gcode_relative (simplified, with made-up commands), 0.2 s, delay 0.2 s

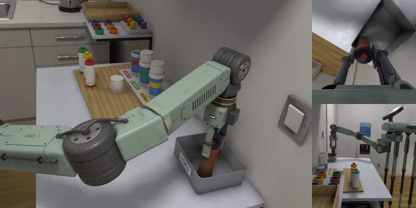R 805 -126 150, 0 0 -100, 81 58 0, 42. Base. Camera 425 -629 652, 32 79 -53, 94 -33 8

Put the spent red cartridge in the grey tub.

G91 G1 X0.2 Y0.1 Z-6.7 A-0.1 B0.1 C-0.1 S32.4
